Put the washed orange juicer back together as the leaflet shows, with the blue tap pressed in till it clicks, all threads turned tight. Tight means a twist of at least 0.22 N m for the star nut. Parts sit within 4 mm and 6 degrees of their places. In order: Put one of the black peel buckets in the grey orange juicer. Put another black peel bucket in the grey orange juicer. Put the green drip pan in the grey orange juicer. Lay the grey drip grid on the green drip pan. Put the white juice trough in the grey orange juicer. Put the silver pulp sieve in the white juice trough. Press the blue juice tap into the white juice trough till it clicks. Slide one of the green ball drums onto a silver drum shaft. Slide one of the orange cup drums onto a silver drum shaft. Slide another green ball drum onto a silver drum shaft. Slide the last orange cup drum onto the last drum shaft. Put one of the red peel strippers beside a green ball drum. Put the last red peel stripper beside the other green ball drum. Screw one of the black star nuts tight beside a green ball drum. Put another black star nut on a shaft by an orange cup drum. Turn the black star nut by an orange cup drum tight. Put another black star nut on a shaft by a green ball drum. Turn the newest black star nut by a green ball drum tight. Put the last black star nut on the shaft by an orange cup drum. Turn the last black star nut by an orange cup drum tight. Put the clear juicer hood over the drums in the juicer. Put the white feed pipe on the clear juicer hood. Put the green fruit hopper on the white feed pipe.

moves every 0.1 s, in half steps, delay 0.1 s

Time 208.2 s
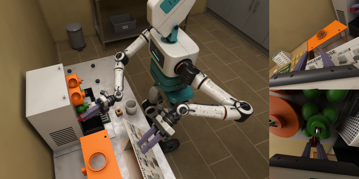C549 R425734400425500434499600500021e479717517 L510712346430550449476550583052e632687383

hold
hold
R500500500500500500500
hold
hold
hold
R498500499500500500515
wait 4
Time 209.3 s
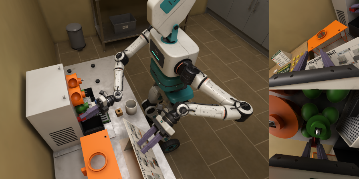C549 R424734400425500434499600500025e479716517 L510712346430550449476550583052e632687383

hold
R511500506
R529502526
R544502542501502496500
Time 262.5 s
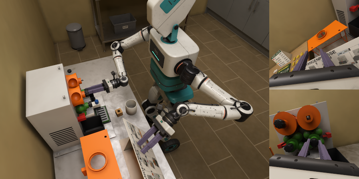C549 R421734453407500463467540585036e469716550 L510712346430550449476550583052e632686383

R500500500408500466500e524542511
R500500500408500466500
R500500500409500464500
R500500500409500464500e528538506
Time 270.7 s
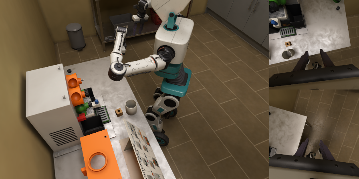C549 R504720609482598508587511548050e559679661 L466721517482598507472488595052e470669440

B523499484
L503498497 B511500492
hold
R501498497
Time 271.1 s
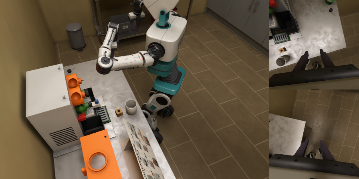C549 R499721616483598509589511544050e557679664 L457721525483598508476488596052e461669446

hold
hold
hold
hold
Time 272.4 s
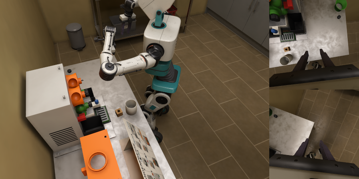C549 R478720606481598506580512558050e527679663 L452720510481598505460488591052e469669433

R500500498 B528502574
B529502576
B529502577
B529502577
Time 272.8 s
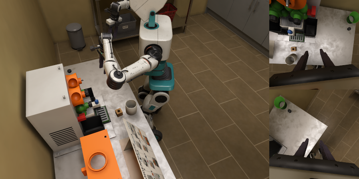C549 R448720586481598501563511577050e476679651 L447720485480598500439488578052e485669413

B528502575
B527502572
B525502566
B522501559
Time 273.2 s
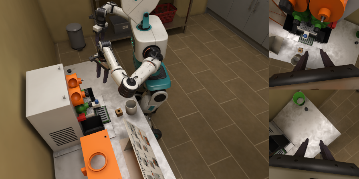C549 R429720564481598498546511588050e448679637 L448720466481598496424488564052e498669404

B519501551
B516501542
B512500532
B508500521
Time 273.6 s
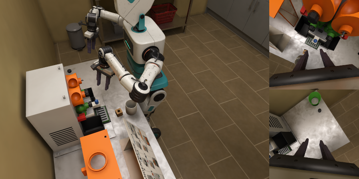C549 R417720543481598494531511595050e421679616 L452720449482598493414488550052e512669397

R501500503 L499500502 B504500510
R500500504 L499500502
L499500502
hold
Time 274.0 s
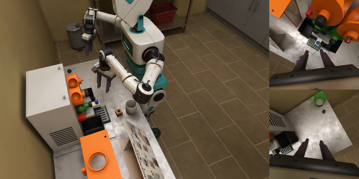C549 R415720540481598494528511595050e419679615 L453720447482598493413488548052e513669396

hold
hold
R498502499
R494506498502500496500
R487512495501500492500e499500497
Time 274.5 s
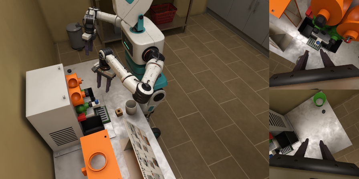C549 R415720540481598494528512595050e419679615 L453720447482598493413488548052e513669396

R477522493501500487500e501496503
R466530493501500483500e501496503
R456538492501500483500e499498497
R443548496501502483500e498498495
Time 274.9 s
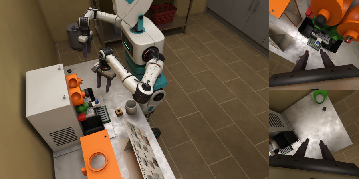C549 R410725539491599495529508595050e419679614 L453720447482598493413488548052e513669396

R430556506499506482500e499500497
R420562516497506486500e500502500
R412568530499508491500e499498497
R405570545500510494500e498496495
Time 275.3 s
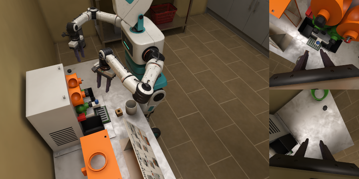C549 R393739541505600494533503594050e418679613 L453720447482598492413488548052e513669396

R403568557501510498500e502494501
R404564569502508505500e500496500
R411554578503508508500e502500505
R421544580505508509500e501498503
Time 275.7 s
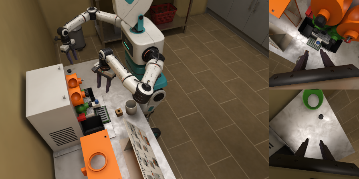C549 R372753554506600495540502592050e418678613 L453720447482598493413488548052e513669396

R433536574507506509500e500500500
R447524560505504509500e500496500
R466514545504504506500
R481506525
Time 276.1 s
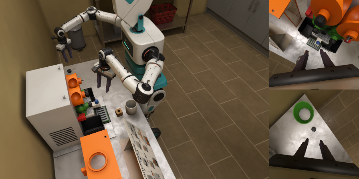C549 R359760569501600499544500590050e418678613 L453720447482598493413488548052e513669396

hold
R499500502502500501500
R500500500
hold
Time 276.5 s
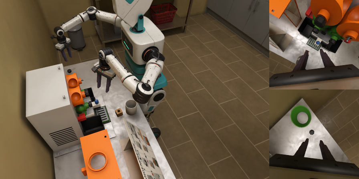C549 R357761571500600500544500590050e418678612 L453720447482598493413488548052e513669396

R496508498500500500508
R489528495
R480548492
R474560489499500502500
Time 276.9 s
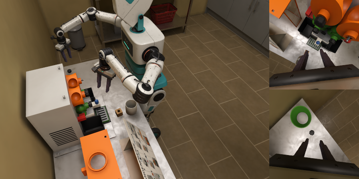C549 R356765570501600500544500590050e416681609 L453720447482598492413488548052e513669396

R474564489
R482556492
R489544495
R494528498501500503500
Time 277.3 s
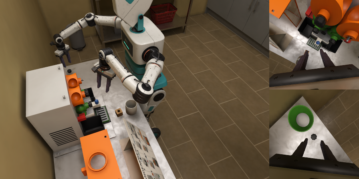C549 R351777568500600500544500590058e414687603 L453720447482598492413488548052e513669396

R496516498
hold
hold
hold
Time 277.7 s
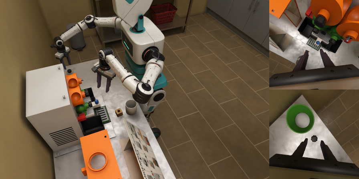C549 R350781568499600500544500590058e414690601 L453720447482598493413488548052e513669396

hold
R500522500e498504490
R500546500
R500554500
R500550500
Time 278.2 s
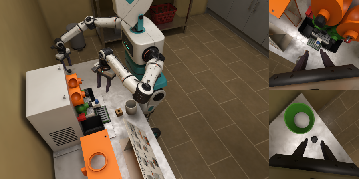C549 R350787568499600500544500590058e414693598 L453720447482598493413488548052e513669396

R500542500500498500500
R501532498
R500518500500500500500
hold
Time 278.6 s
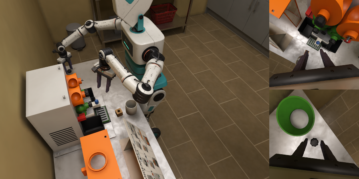C549 R350795568500600500543500590058e414698595 L453720447482598493413488548052e513669396

hold
R500500500500500500460
R500500500500500500460
R500500500500500500460
hold
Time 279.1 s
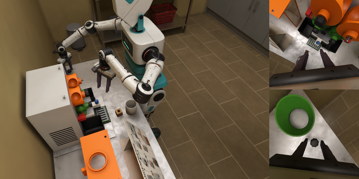C549 R350796568500600500544500590048e414698595 L453720447482598493413488548052e513669396

R500498500500500500460
R500500500500500500490
R500500500500500500490
R500500500500500500490
hold
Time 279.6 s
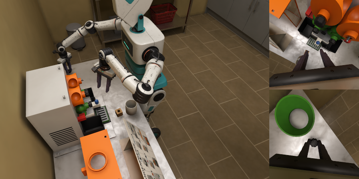C549 R350796568500600500544500590034e414698595 L453720447482598493413488548052e513669396

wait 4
R507474499
R517448496
R536430491e504444554
R556420484e510436560
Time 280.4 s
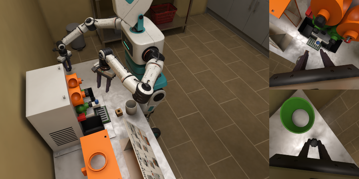C549 R353788567499600500544500590034e414694599 L453720447482598493413488548052e513669396

R569412479
R577410476
R581412473
R583414472
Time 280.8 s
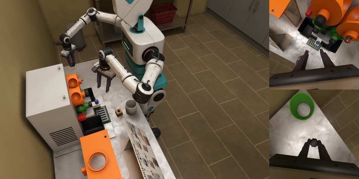C549 R370767562498600500544501590034e419679616 L453720447482598493413488548052e513669396

R585416468499498502500e522460535
R584418465498494506500e522462531
R583418463497492507500e519468523
R583420461497490507500e517468518
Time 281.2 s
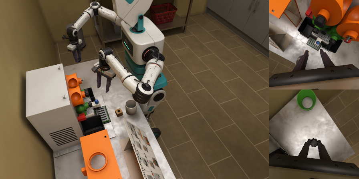C549 R386751555494600499541503591034e423672622 L453720447482598493413488548052e513669396

R581420460496490509500
R580422459496490509500
R573426459497490507500
R564432461497490507500
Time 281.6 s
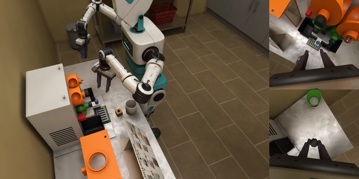C549 R406732546486599495533510594034e426664624 L453720447482598493413488548052e513669396

R550442469498492506500
R536454476498494504500
R523470481
R514482488499498502500
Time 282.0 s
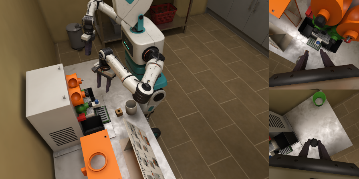C549 R414722540482598493528512595034e426659620 L453720447482598492413488548052e513669396

R507490494
hold
hold
hold
B499500498
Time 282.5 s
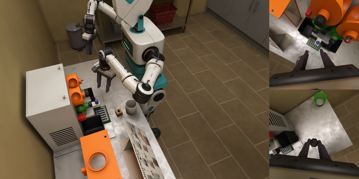C549 R415720540482598493528512595034e426658620 L453720447482598493413488548052e513669396

B496500491
B491500482
B487500472
R501500503 B483501463
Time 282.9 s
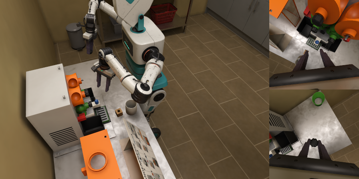C549 R417720543482598493530512595034e430658623 L452721450482598493414488550052e511669397

L499500502 B479501455
R501500503 B475501448
B472501441
B469502434
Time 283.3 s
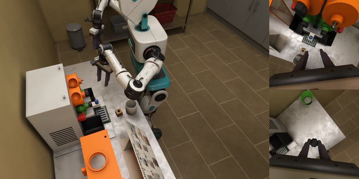C549 R430721563481598496545512589034e460658642 L451721465481598496423488563052e499669406

B467502429
L500500500 B465503426
B463503423
B462503421
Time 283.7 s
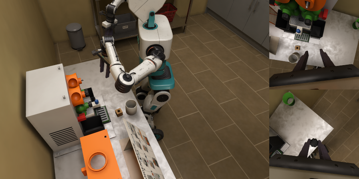C549 R454721587480598500563513577034e502658658 L452721487481598500439488578052e486669418

B463502420
B463503420
R500500500 L500500500 B464503422
B465503425
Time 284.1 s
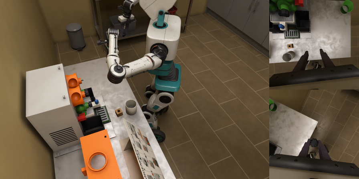C549 R482721605481598504578513562034e537658664 L459721508481598504457488590052e478669431

B467502429
B469502434
B471501440
B475501446
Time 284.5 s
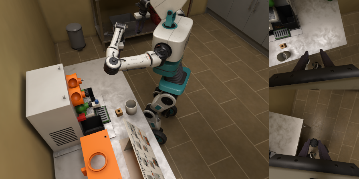C549 R517720617482598509590513541034e589658660 L471720528483598509480488597052e471669451

B479501454
B482501462
R497500499 B486500471
L499500498 B491500480
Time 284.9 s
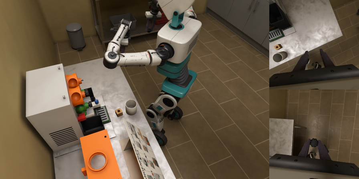C549 R537720620484598511595513529034e612658654 L480720538484598511493488599052e469669461

B495500490
R496500501
R497500500 L499500498
hold
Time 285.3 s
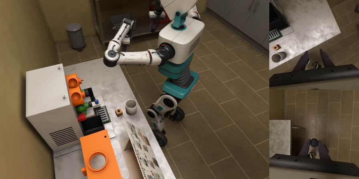C549 R541720620484598512596512526034e615658652 L482720540484598511496488599052e469669462

hold
hold
B499500501
B494500508
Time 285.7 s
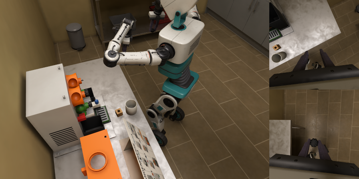C549 R541720620484598512596512526034e615658652 L481720539484598511496488599052e470669461

B483500522
R500498497 B470499538
L503498493 B460498551
B453497561
